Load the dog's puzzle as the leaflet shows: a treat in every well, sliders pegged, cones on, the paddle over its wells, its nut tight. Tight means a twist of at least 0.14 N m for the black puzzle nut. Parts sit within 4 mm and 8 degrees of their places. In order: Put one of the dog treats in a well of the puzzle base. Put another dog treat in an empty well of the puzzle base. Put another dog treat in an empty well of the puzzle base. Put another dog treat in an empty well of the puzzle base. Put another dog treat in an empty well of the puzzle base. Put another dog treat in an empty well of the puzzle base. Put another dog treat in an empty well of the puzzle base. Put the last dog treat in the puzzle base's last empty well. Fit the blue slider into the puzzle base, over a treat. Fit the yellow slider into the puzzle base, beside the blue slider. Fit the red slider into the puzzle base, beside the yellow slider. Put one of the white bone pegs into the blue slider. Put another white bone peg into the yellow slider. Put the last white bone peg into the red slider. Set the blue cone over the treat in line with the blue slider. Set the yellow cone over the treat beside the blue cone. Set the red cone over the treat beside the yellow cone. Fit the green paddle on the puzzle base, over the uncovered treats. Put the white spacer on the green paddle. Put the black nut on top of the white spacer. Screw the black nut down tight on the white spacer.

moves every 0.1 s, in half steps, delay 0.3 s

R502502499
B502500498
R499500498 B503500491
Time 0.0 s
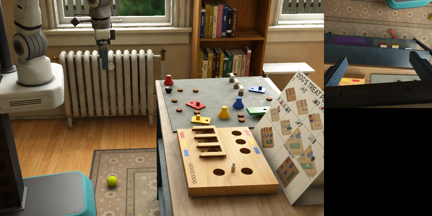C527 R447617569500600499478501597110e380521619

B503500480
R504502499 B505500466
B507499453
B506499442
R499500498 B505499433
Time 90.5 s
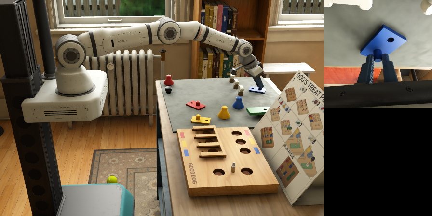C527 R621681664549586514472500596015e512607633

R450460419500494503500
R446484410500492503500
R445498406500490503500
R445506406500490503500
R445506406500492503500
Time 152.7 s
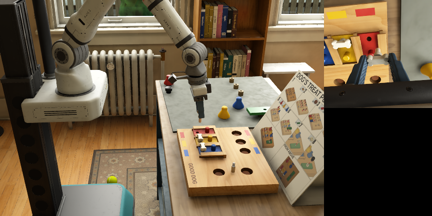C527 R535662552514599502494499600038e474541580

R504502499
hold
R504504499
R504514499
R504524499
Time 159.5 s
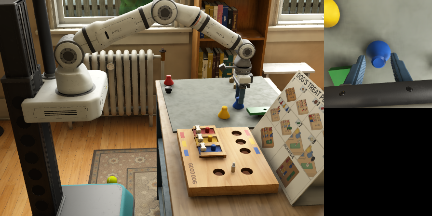C527 R585678618500600500494500600044e509582613

hold
hold
hold
hold
hold
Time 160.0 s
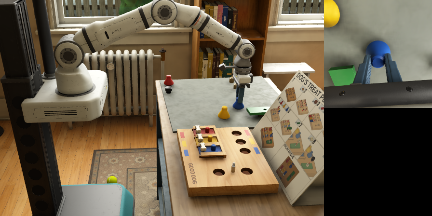C527 R585678618500600500494500600023e509582613

hold
hold
R508504501
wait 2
R509480498
R508454491500502500500
R505436465500506500500
R498440434500510503500
R497462407500514503500
R494488394500516500500
R495502389500518500500
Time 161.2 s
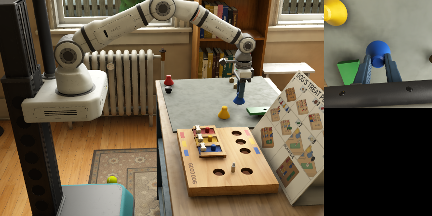C527 R585669615501600500495500600023e507577611

R495502389500518500500
R495504389498516501500
R494506387498516501500
R494506387500518500500
R494504387500518500500
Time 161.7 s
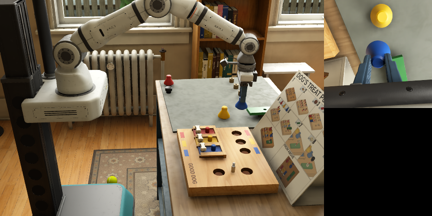C527 R581664588500600500510500599023e504572597

R494504387500518500500
R495506386498518501500
R497504384498518501500
R495504386500516500500
R496504387499516498500
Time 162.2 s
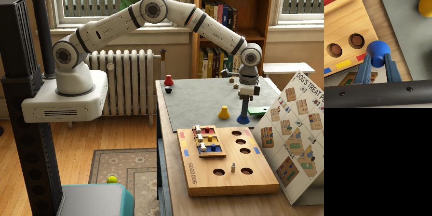C527 R578665561500600500524500597023e502573582

R497506392500516500500
R501504412500514500500
R503504436500510500500
R506502467
hold
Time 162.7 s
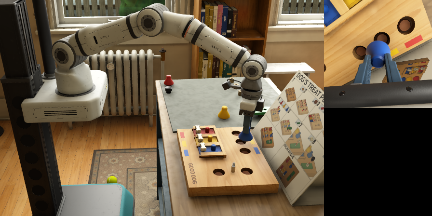C527 R574665532500600500539500592023e501582567

R509504495
hold
hold
hold
hold
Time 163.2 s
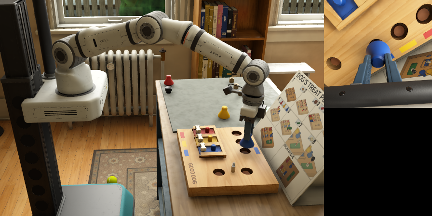C527 R573666521500600500545500590023e500585563

R509502495
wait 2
R505514493
R502524493
R503526495
R507522497
R509522495
R509520495
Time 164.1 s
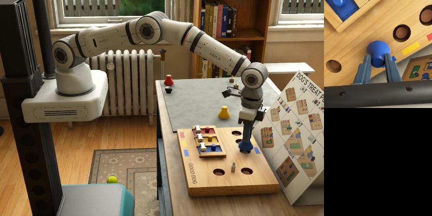C527 R572669521500600500545500590023e500586562

hold
hold
R507504497500500500510
hold
hold
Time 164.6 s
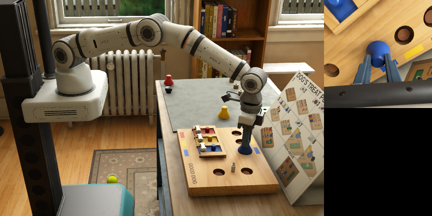C527 R572672521500600500545500590023e501588562

hold
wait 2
R510478497500500500511
R509454505500498500500
R505450537500494500500
R499466575500488503500
